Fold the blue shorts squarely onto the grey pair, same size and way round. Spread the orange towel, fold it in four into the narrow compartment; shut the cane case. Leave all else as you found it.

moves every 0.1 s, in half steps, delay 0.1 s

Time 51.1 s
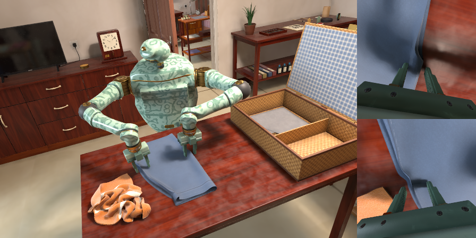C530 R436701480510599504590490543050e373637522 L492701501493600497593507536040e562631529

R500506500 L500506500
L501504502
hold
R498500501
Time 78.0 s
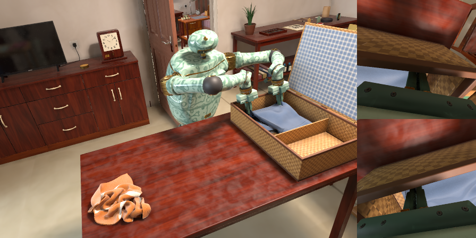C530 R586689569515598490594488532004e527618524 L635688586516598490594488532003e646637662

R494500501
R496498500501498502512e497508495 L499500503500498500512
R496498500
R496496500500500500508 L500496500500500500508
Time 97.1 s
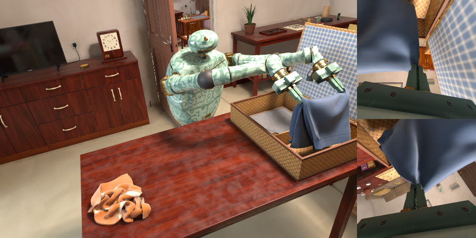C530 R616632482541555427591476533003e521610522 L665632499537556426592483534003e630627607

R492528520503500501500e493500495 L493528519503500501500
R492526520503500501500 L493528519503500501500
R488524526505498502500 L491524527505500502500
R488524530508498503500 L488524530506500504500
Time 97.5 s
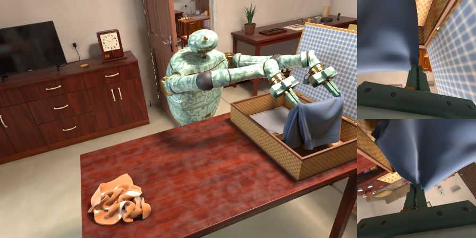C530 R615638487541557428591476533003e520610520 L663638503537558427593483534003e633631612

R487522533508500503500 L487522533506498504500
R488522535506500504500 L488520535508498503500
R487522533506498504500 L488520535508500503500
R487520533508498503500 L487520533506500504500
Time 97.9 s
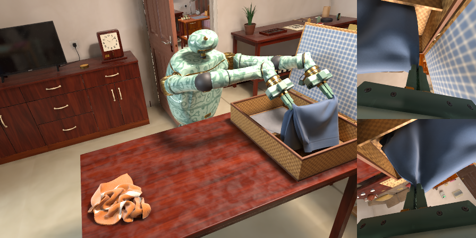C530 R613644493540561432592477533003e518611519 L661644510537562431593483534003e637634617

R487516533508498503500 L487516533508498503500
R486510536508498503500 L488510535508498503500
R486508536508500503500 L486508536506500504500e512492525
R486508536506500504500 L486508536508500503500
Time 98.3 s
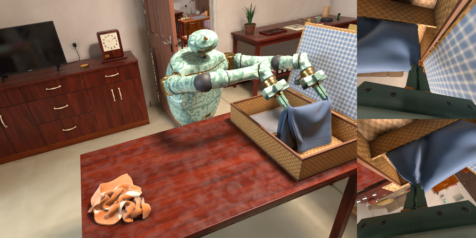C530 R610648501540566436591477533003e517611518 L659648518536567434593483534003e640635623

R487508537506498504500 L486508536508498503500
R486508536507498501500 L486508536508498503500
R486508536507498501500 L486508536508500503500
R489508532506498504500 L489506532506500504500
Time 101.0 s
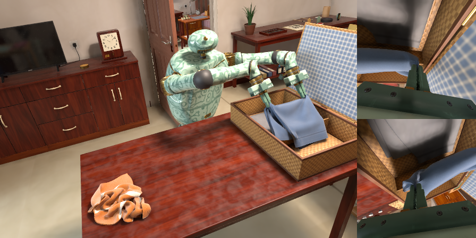C530 R600660531536582455592478533003e517608519 L648659548531583454593484533003e645634642

R487518533508498503500 L487518533508498503500
R487518533508498503500 L487520533508498503500
R487518533508498503500 L487520533509500505500
R487520533509498505500 L488518535509500505500
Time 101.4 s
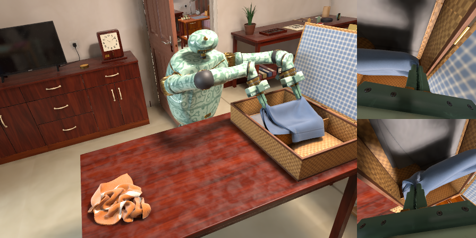C530 R597664538535585461592477532003e518608519 L646664555529586459593484533003e646634646

R488520530509498505500 L489520532510498502500
R490520529509498505500 L489520528510498502500
R491522527509498505500 L488520526509500505500
R491522527507498505500 L491520527509498505500
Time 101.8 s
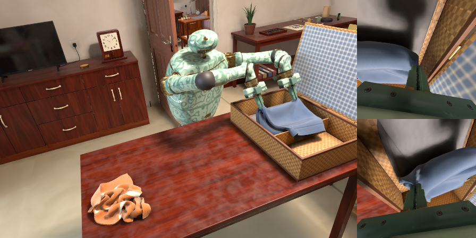C530 R595669545532589467592479532003e519610520 L643669561527590465593484532003e646634650

R489520528507498505500 L492520529508498503500
R489520528507500505500 L489520528508498503500
R489520528507500505500 L489520528509498505500
R489520528507498505500 L489522528509500505500
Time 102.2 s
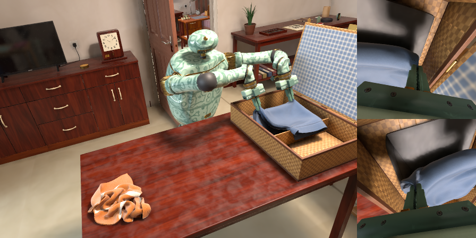C530 R593674551529592472593481532003e521612520 L641674567525592471593485533003e646635653

R490518525507498505500 L491520527508500503500
R491518522507498505500 L492518524508498503500
R493518521506498504500 L491518522508498503500
R493518521508498503500 L493518521508498503500
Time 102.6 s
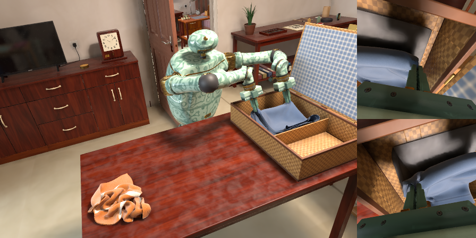C530 R591679556525594478593483532003e523614521 L640679573523595477593485533003e646636655

R492518524507500505500 L493516521508498503500
R491518522507500505500 L491516522508500503500
R491518522507498505500 L491518522508500503500
R493518521507498505500 L491518522508498503500
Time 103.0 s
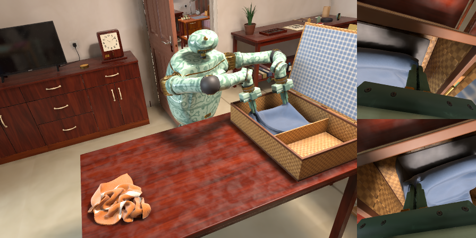C530 R590683561522596483593484532003e524616522 L638683578521596483593485532003e646636657

R493516521507500505500 L493516521508498503500
R492512520507500505500 L492512520506500504500
R492510520507498505500 L492510520506500504500
R492512520507498505500 L492512520508498503500
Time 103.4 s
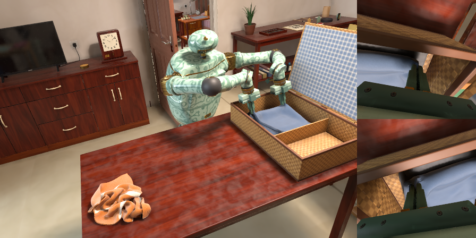C530 R588686565518598488594487532003e526619522 L637686582519597488594486532003e646637658

R493512519505500506500 L492512520508498503500
R493510519504500505500 L493510517506500504500
R494506512504500503500 L495506513
L498500505502500499500
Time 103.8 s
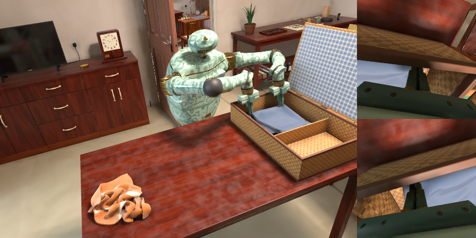C530 R587689569514599492594489532003e527621523 L635689585517598493594486532003e646637659

R498498501
hold
hold
R496500500499498503510 L498500501500500500510
R493502499501498506513 L501502502502500499513
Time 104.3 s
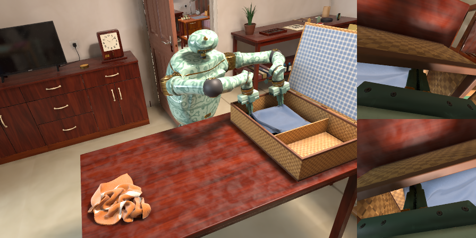C530 R587689569514599492594489532003e527621523 L635689586518598494594485532003e646637659

R493504499501500506500 L501502502504500498500
R492504497501500506508 L500502500503500496508
R490502498501500506500 L500502500503500496500
R489502496501500506500
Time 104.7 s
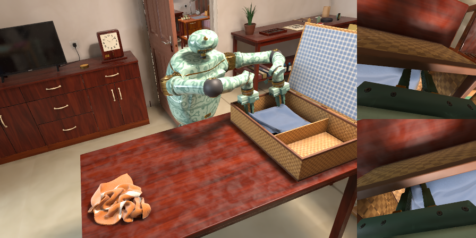C530 R585690568510599493594493533024e528621523 L636690586519598495593484532024e646637658

R489502496499500507500 L501500502501498497500
R487502495497500508500 L501502502502498495500
R484502494497500508500 L501502502502500495500
R484502494496500506503 L501500502503500496503
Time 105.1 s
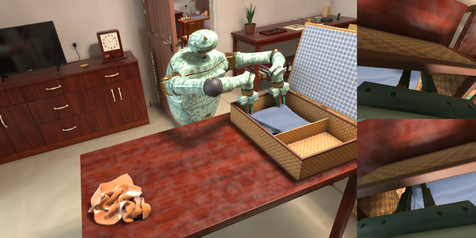C530 R583691567504600492594499533024e528620523 L636690586521598497593481532024e646637657

R484500494496502506500 L501500502503500496500
R485500496497500508500 L501502502500500496500
R487502495498500505500
R489504496499500503500
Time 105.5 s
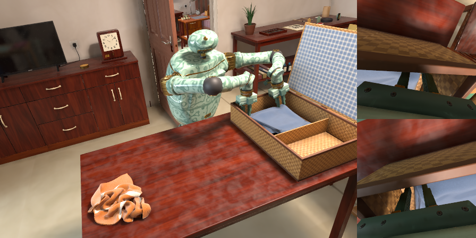C530 R580691566499600490594504533027e528619524 L636691586524597498592477532027e646637656

R488504497499500503500 L500498500
R488500497499500503507 L500494500500500500507
R494480496499500498500 L497478499501500502500
R499458498500500496513 L494460496499500503508
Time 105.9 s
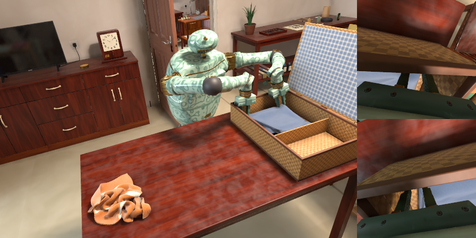C530 R577692565497599489594506533029e527619523 L636691586525597498592477532034e646637657

R503446501502500495500e484474494 L492452497497500504500
R503446501501500493508 L492450497498500505508
R503448501499500494500 L494452496500500504500
R499448498500500496512 L490450494500500504512
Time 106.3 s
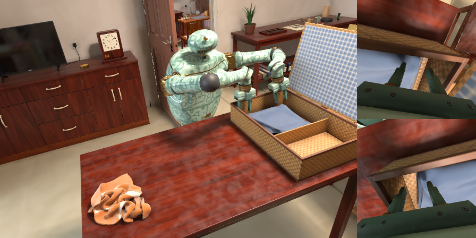C530 R578682565501599490594502533050e523613522 L635681585522598497593481532050e646632656

R484448490502500495500 L475444485498500505500
R468450480504500494512 L460440477497500508512
R460450477503500492500 L452436470495500509500
R456448477501500493512e440478473 L450434471495500509512
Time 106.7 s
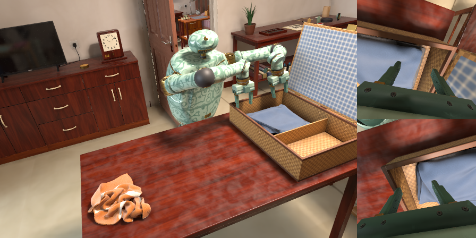C530 R575670562506599491594497533074e516606520 L630669582517598496593485532074e646625653

R458450478502500495500 L451436472497500508500
R460452477503500496512 L453438472497500508512
R459452475502500495500 L452438470495500509500
R460452477504500494512 L453436472495500509512
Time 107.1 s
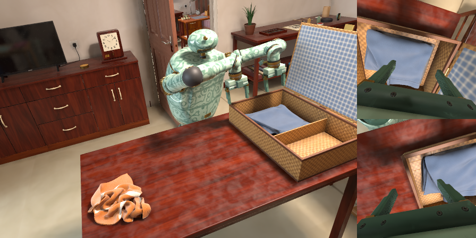C530 R566659557511599493594491533098e503601514 L619655576511599493594492533098e643615645

R460450477504500494500 L453436472497500508500
R463454478502502495500 L456442473497500508500
R476472487 L472464484
R492490497500500500500 L491488495
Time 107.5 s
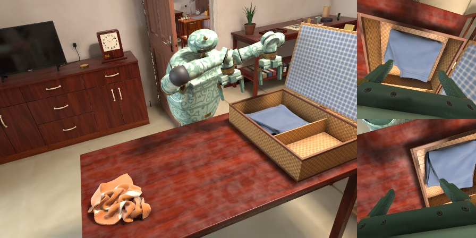C530 R557649551517598495594486532110e489598512 L609641569505599491594498533110e638605638

hold
L501500502
hold
hold
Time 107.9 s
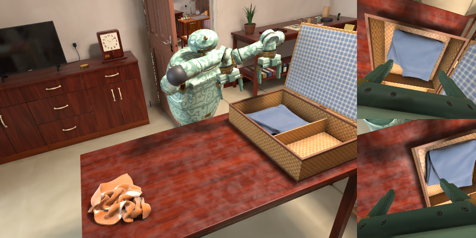C530 R556647551517598495593486532110e487597511 L608640569504599491594499533110e638604637

R500500500
hold
hold
R498500501
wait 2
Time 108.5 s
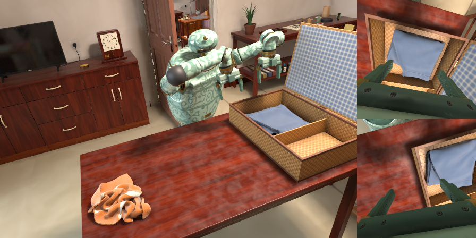C530 R556648551517598495594486532110e487597511 L608640569504599491594499533110e638604637

B500498499
B499494497
L497498499 B497487495
B496479492
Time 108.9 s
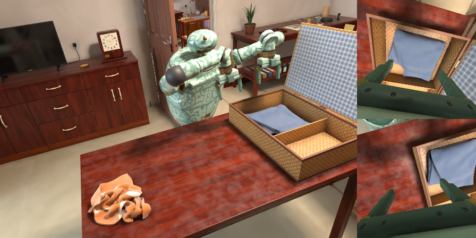C530 R554648550517598495594486532110e486598511 L606640567504599490595499532110e636604636

B495472488
B494466486
B493460484
B492455481
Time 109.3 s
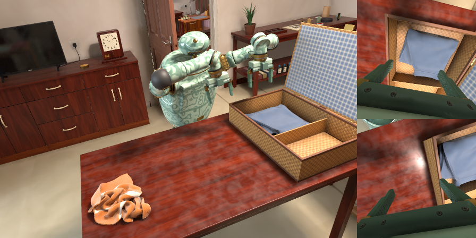C530 R539648541516598494595486528110e471597506 L591640557504599490596499529110e626604626

B491450479
B490446478
B489444477
B489442476
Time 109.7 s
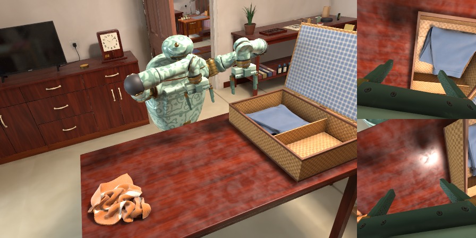C530 R511648528516598493597486522110e443597498 L565640540503599490597499522110e605604607

B489440475
B489440475
B489441476
B489442476
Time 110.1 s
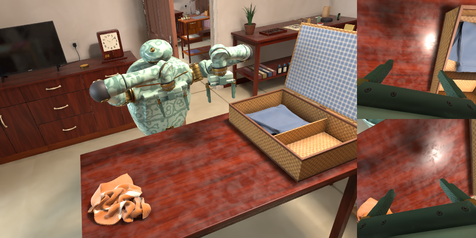C530 R479648515516598492598486514110e408598490 L533640523502599490599499515110e578604587

B489444477
B490447478
B491453480
B492457482
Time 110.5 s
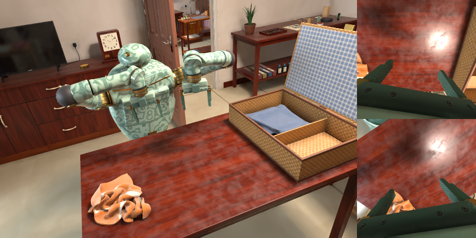C530 R448648506515598491599485508110e375598486 L503640510502599490600499508110e552604570

B493461484
B494468487
B496475490
B497482492
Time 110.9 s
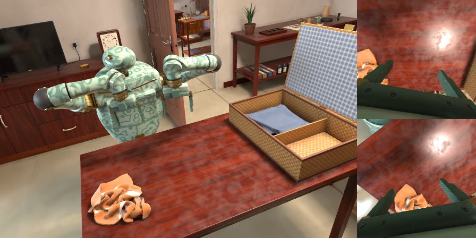C530 R428648501515598490599485503110e352598484 L482640503501599490600499503110e533604560

B498489495
hold
hold
hold
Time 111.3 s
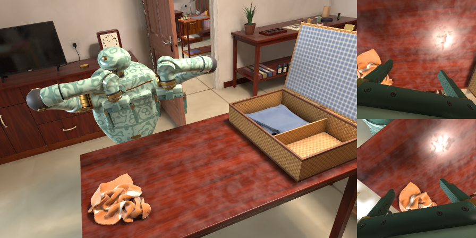C530 R423648500515598490599485502110e345598484 L477640501501599490600499502110e527604557

hold
hold
hold
R496500500500498500497 L496502500500502500492
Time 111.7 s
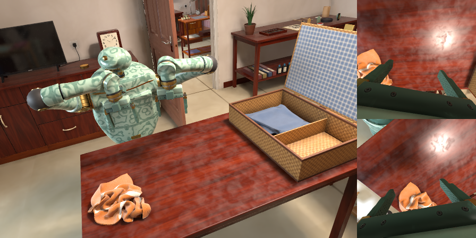C530 R423648500515598490599486502110e345598484 L478640501501599490600499502110e527604557

R468500493499488498500 L473514491502512499500
R438498487498476496495 L449530478501522497492
R425498483498470496500 L436536473503526496500
R426500485498470496497 L437536475504526498491
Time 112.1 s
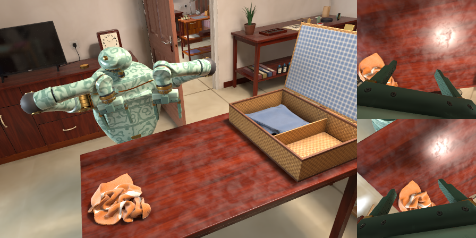C530 R414648498518598491598484514103e337601483 L470645498501600491600498491094e524606552

R429500486498470496500 L440536476502526499500
R429498486498470496496 L440536476501526497492
R426500485499470498500 L439536474501526497500e457532447
R426500485499470498497 L439536474501526497492
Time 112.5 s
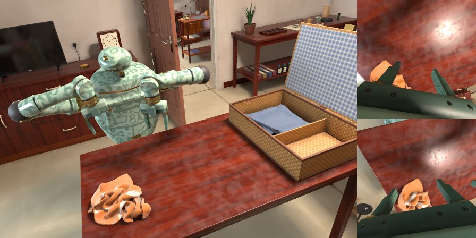C530 R398647494523597494591481536096e318611487 L457653492501600493596497471077e516610540

R426498485498470496500 L440538476502526499500
R426498485498470496497 L441536475502526499491
R428500484499470498500 L440536473501526497500
R430500483496470497496 L441538475501526497496
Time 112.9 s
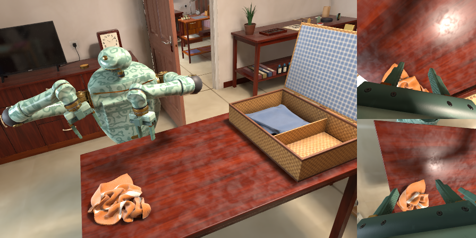C530 R381647490527596499580479556090e301620496 L443661486502600495588496452060e505617529

R440500487495474494500 L447540477501524497500
R453502489492478493496 L455544480499522498496e456546473
R463504491492480493500 L460546482497520499500
R464504491491482491496 L460546482497520499495
